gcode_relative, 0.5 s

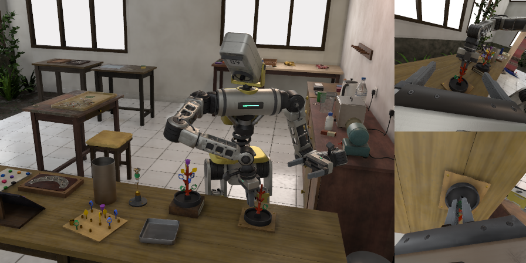R 402 -61 891, -1 16 -99, -99 -13 -1, 10. L 380 145 1017, 29 -95 -9, -96 -30 0, 110. Base. Camera 1675 -481 1649, -93 14 -33, 14 99 2

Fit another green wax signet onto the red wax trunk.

T1 G91 G1 X-2.4 Y13.6 Z-13.1 A-2.3 B-0.3 C-0.1 S7.0
